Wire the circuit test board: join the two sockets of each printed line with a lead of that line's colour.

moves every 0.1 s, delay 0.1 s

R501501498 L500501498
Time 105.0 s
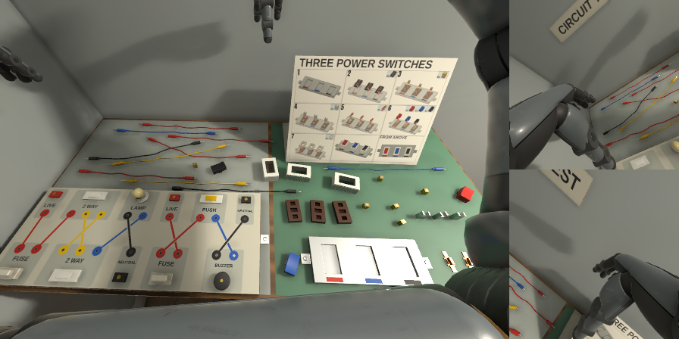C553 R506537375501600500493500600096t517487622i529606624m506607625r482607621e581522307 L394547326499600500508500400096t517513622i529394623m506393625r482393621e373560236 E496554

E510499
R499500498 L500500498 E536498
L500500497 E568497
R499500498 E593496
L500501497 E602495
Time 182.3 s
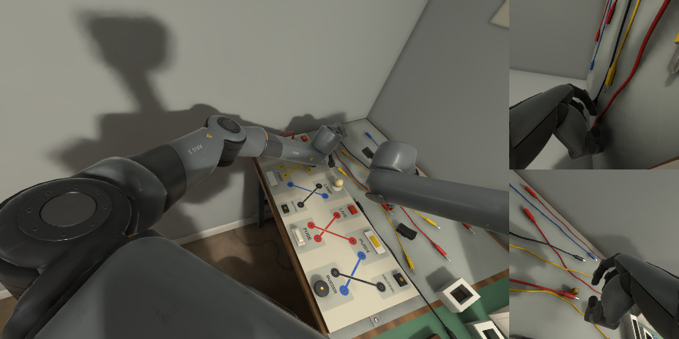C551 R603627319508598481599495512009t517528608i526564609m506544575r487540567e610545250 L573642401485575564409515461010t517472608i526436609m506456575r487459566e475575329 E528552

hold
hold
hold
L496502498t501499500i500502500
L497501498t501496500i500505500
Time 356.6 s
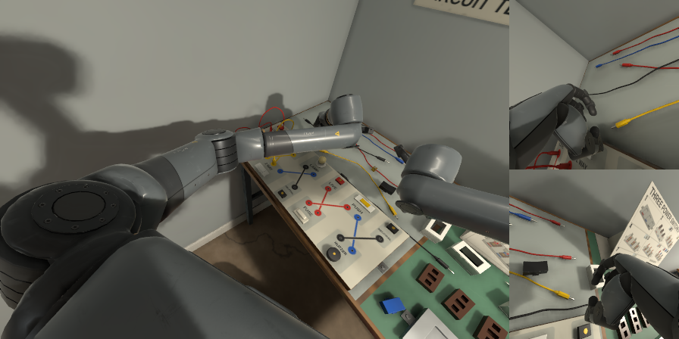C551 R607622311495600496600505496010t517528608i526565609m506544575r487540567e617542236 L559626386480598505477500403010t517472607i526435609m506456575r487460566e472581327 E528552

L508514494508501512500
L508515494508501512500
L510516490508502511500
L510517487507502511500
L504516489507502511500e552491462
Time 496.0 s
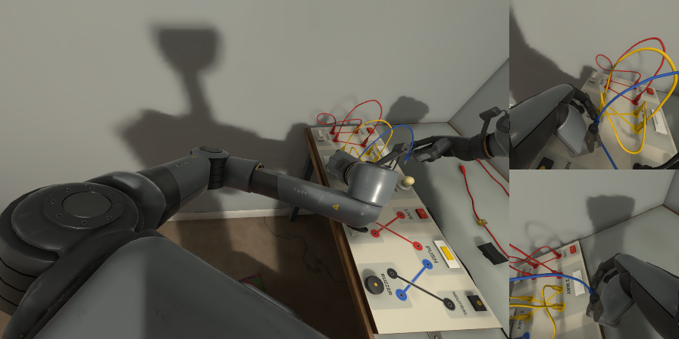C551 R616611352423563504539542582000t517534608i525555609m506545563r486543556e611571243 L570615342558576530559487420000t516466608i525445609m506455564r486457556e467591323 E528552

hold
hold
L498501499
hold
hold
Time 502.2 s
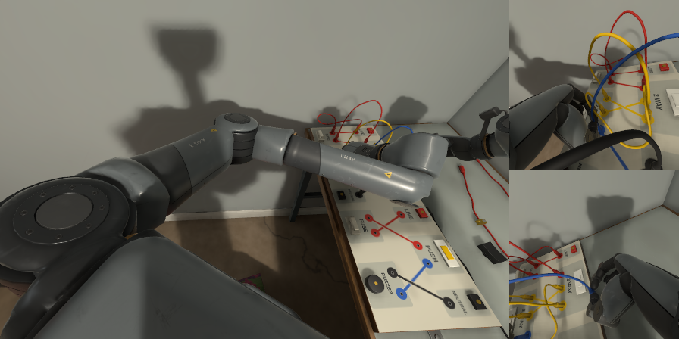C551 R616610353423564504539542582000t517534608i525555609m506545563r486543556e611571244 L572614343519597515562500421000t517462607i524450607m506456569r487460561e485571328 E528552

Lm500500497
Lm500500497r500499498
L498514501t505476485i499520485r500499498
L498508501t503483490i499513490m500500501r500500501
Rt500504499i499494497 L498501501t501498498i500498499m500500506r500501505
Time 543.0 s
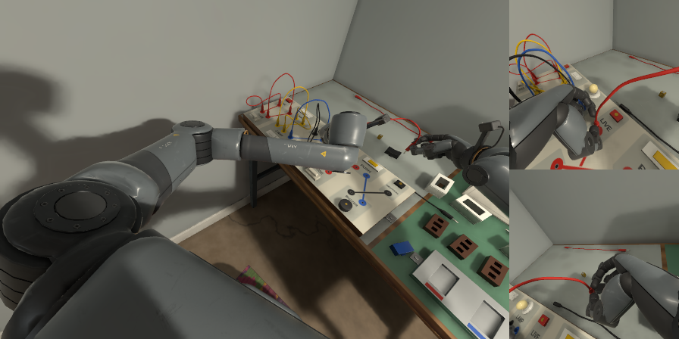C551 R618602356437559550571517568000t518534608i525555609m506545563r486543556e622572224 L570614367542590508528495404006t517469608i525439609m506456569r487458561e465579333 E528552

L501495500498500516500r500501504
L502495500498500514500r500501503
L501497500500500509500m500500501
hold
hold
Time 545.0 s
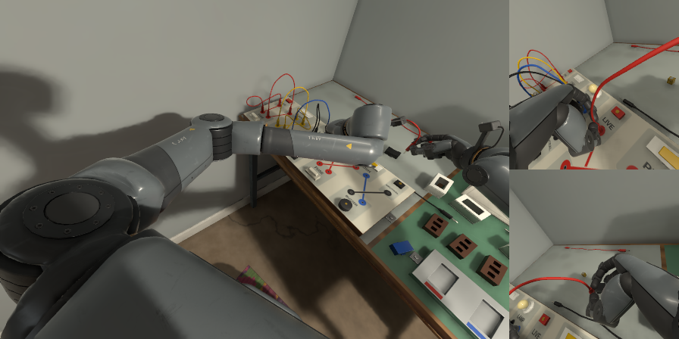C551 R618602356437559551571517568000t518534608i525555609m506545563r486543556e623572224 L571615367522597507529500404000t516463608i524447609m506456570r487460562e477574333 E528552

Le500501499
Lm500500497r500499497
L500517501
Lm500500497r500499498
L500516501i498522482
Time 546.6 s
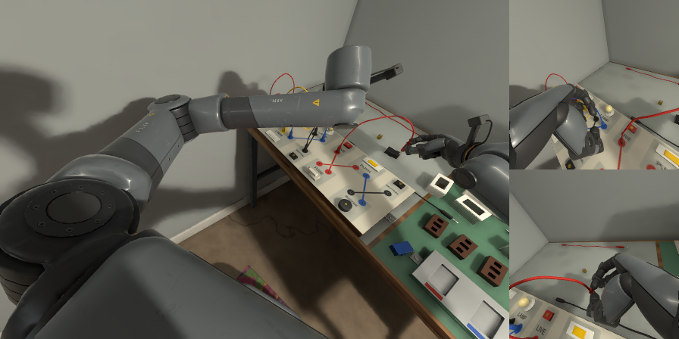C551 R611601355441563550575520563000t517534608i525555609m506545563r486543556e622572223 L557584367537593502513497401010t517472607i526435609m506456575r487459567e454566337 E528552

R451499493498505499500 L452495506499511489500
R448500492498505499500 L454510506500510489500
R448500492499505499500t502505498i500495497e494512510 L459521506500510490500e438503469
R448501492499505499500i500496497 L464531507500509490500e446501467
R449502492500505499500 L469537507500508490500
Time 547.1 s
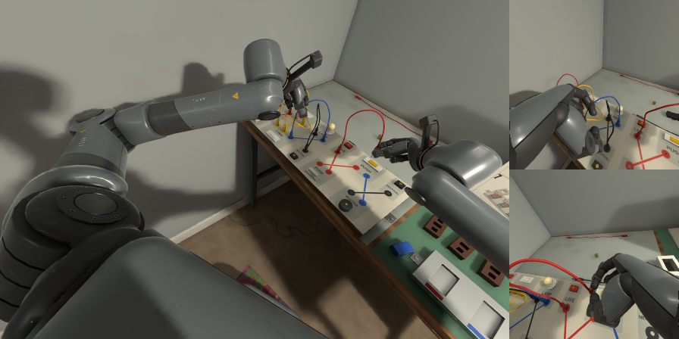C551 R586600350448567553581520555000t517534608i525555609m506545563r486543556e620579225 L533583370555583493492497400010t517472607i526435609m506456575r487459567e420569326 E528552

R450506492501505498500t501505498 L474544507500507489500
R453510493502505498500 L479546507500507489500
R465517495503506499500 L487538504500506491500
R478521497503505500500e487516507 L493526503500503494500
R490515499502503500500 L498514501500501497500
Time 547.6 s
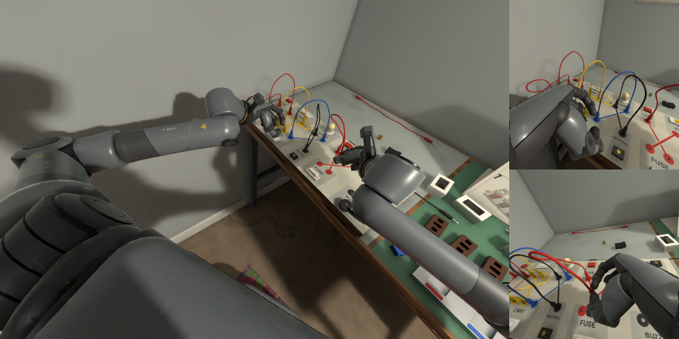C551 R561604346455566560587517546000t517534608i525555609m506545563r486543556e611591233 L520604372568572484478500403010t517472607i526435609m506456575r487459567e404574311 E528552

hold
hold
hold
hold
R499505497t501505497i500495497
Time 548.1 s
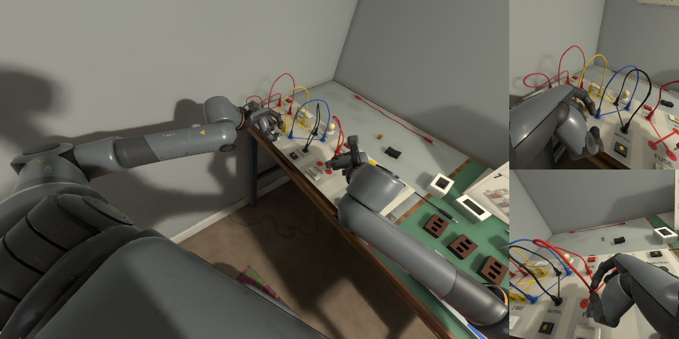C551 R558608346457565562588516544000t517534608i525555609m506545563r486543556e609593234 L520607373569570484477500403010t517472607i526435609m506456575r487459567e403575310 E528552

R498509496501500499500t501506497
R499510497t501507497i499494497
R501510498
R502508499
R503506500
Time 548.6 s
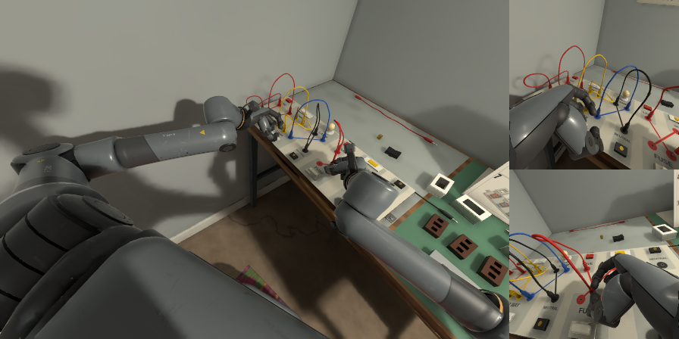C551 R558612345458565563588515544000t517534608i525555609m506545563r486543556e609594232 L520607373569570484477500403010t517472607i526435609m506456575r487459567e403575310 E528552

R502505500
R500505500498500499500
R500503499493500495500
R500501499489500491500
R500500500492500493500e501490516
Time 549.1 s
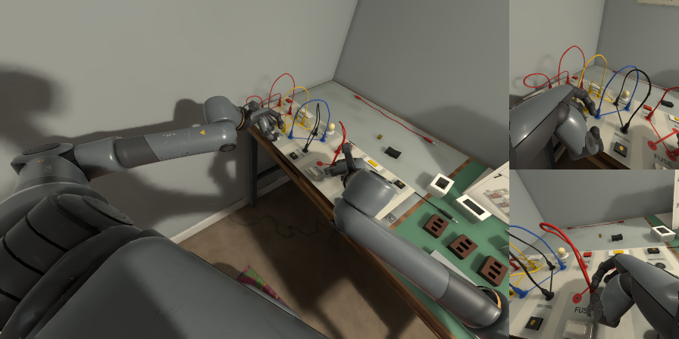C551 R559613345461571559589513543000t517534608i525555609m506545563r486543556e609594233 L520606373569570484477500403010t517472607i526435609m506456575r487459567e403575310 E528552

hold
hold
hold
hold
hold
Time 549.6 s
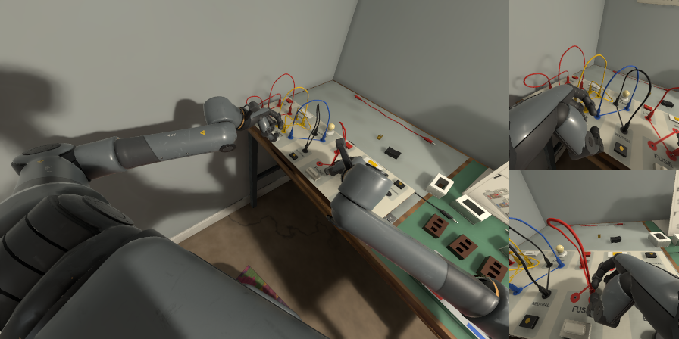C551 R559614345464576555590511543000t517534608i525555609m506545563r486543556e609592237 L520607373569570484477500403010t517472607i526435609m506456575r487459567e403576310 E528552

R500503501501500501500t502508497i499492495
R500505501t503511495i499489493
R500506500501500501500t503513494i499487492
R500506500t503516492i499486491
Rt504519490i499484489
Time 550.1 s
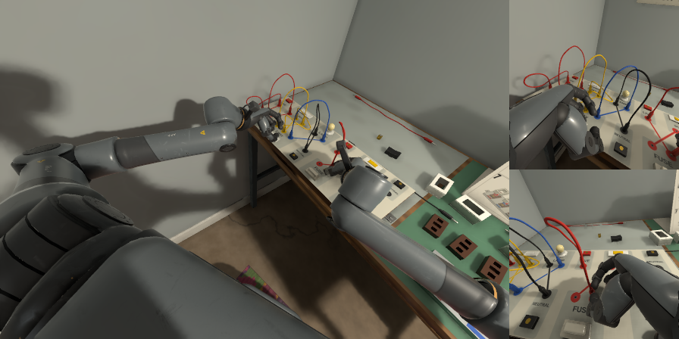C551 R559615345463574556590512543000t517534608i525555609m506545563r486543556e609593236 L520607373569570484477500403010t517472607i526435609m506456575r487459567e403576310 E528552

Rt504518490
hold
Rt504521488i499482486
Rt503517491i499485490
R500501500t501506497i500494497
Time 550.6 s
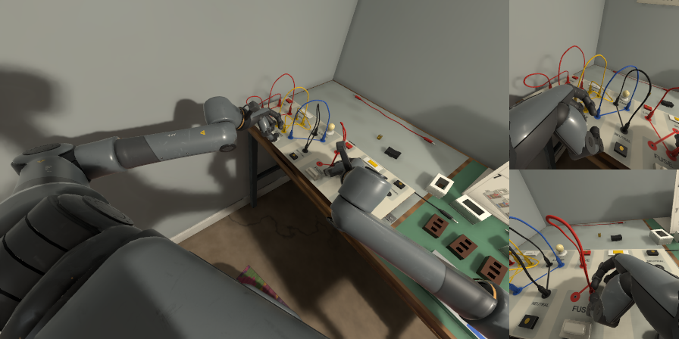C551 R559615345463574556590512543000t517534608i525555609m506545563r486543556e609593236 L520607373569570484477500403010t517472607i526435609m506456575r487459567e403576310 E528552

Rt500499500i500501500
R500500501498500499500t500498500
R500498500496500497500t500497500i500503500
R499496501493500494500t500497500i500503500
R498495501489500492500t500497500i500504500m500500501
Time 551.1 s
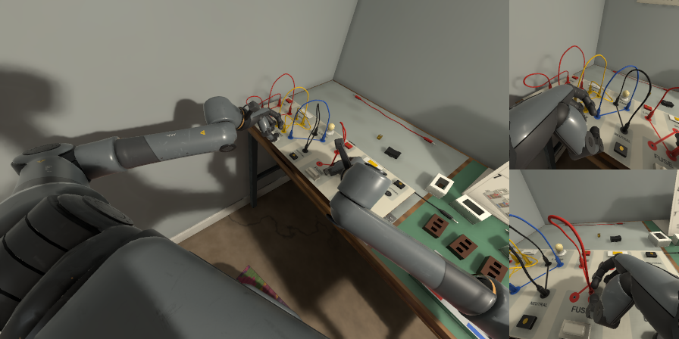C551 R559614345466578553590511542003t517532608i525557609m506545563r486543556e608592238 L520607373569570484477500403010t517472607i526435609m506456575r487459567e403576310 E528552

R498495501487500491500t500499500i500504500m500499505r500499505
R499495501487500490500m500500506e495485527
R499495501487500490500t500501500m500500506r500499505e494484527
R498495501487500491500m500500505r500499505
R498496501487500491500m500499505r500499505
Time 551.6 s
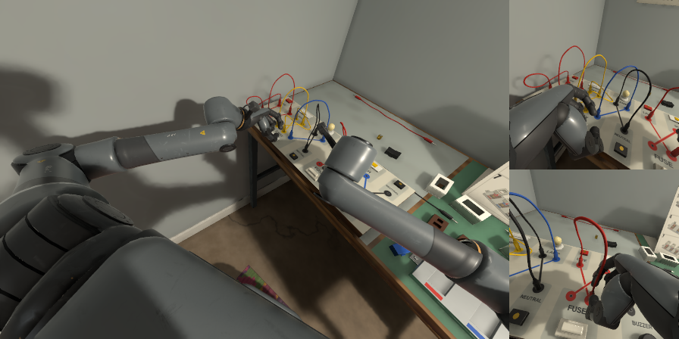C551 R559612345481593533591505540006t517531608i525561609m506545570r487542562e605586251 L520607373569570484477500403010t517472607i526435609m506456575r487459567e403576310 E528552

R499496501488500491500r500499504
R499498501493500494500
Rm500500501
hold
hold
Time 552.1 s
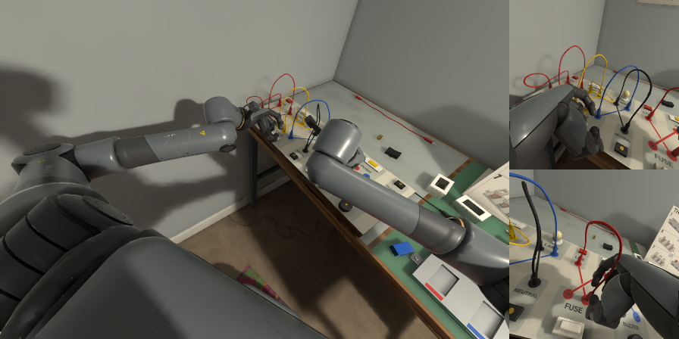C551 R559611345491598520592500540005t517531608i525561609m506544575r487540567e601582259 L520607373569570484477500403010t517472607i526435609m506456575r487459567e403576310 E528552

R501501500500500501500t500505500i499495500
R502501500
Ri499495500
R500502499t500503500i499495500
Rt500503500i499495500
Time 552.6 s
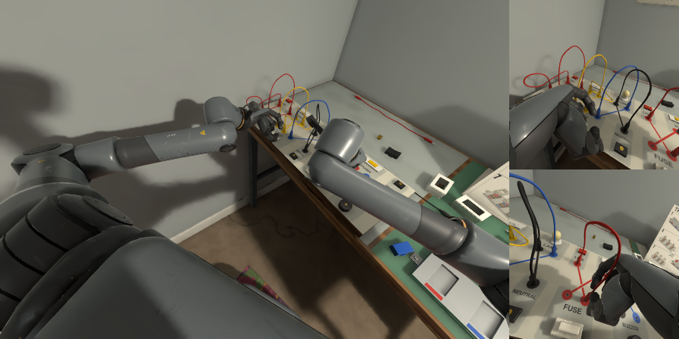C551 R559611345490598520592501540000t517536608i525556609m506544575r487540567e602582259 L520607373569570484477500403010t517472607i526435609m506456575r487459567e403576310 E528552

R500502500t500504500i499495500
R500503500t500504499i499495499
R500505500t501505497i500495497
R500509500t503515491i499486490m500500497r500500497
R500512500t505524485i499479483
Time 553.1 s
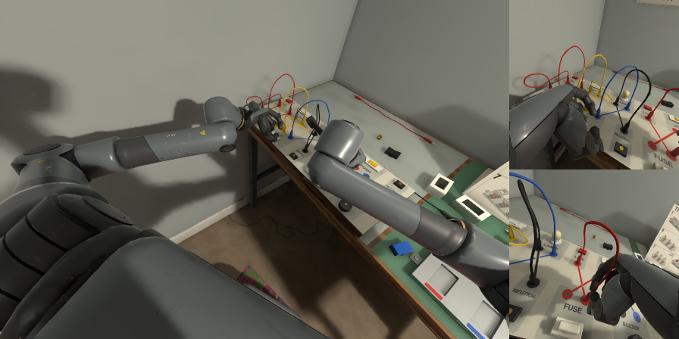C551 R559611345490597520592501540000t517537608i524552609m506544575r487540567e602582259 L520607373569570484477500403010t517472607i526435609m506456575r487459567e403576310 E528552

R500513500t505526482i498477480m500500497r500500497
R501514500m500500497r500500497
R500516500m500500497r500500497
R500518500i498477481m500500497r500500497
R500519500
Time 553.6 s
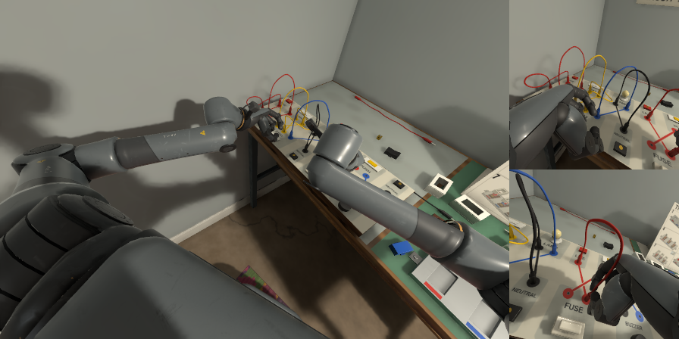C551 R560613346490597522592500540000t516537608i524552609m506544569r487540561e602584259 L520607373569570484477501403010t517472607i526435609m506456575r487459567e403576311 E528552

Rm500500497r500501497
hold
Rm500500497r500501498
R500517500t505526484
R500510500t504519489i499485488m500500501r500500501e501497502
R500503500t502504497i500500496m500500506r500499505 L502500503
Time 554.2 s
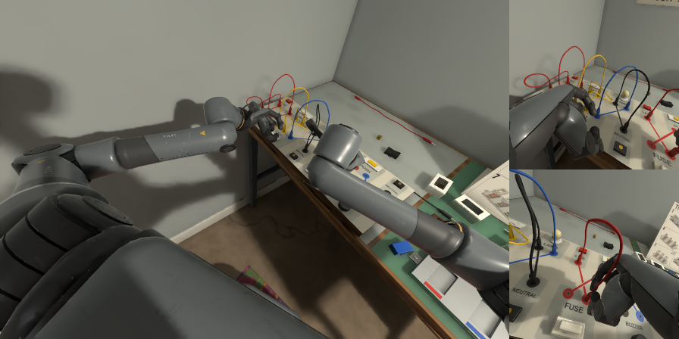C551 R560613346490597522592500540000t516537608i524552609m506544565r487542558e602584259 L520607373569570484477501403010t517472607i526435609m506456575r487459567e403576311 E528552

R500499500t501493500i501511500m500501507r500500507 L501489503501501503500
R501493499501499500500t501490501i501512501m500500506r500499506 L501478503503503506500
R504475496503498501500t500489501i501512502m500500505r500499505 L501473504503503508500
R508460493504498501500t500495500i501504500 L502473506503503508500
R511453494505497501500t500499500r500500501e513483496 L504473511504503508500
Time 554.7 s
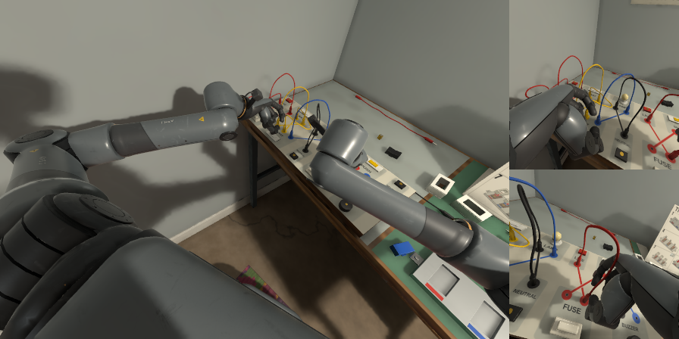C551 R560607344489597522591501541009t517529608i526564609m506544573r487540566e603581258 L520599374563576484474502403010t517472607i526435609m506456575r487459567e404569314 E528552

R513453498504497501500t500501500i500499500e513480497 L504475516505503509500
R514453502504497501500e511478499 L505475520505503509500
R515454504504497500500e513468500 L506475524505503510500
R518456508503497498500e512466501 L507476529506503511500
R522459513502498497500e506470504 L509476534508502512500
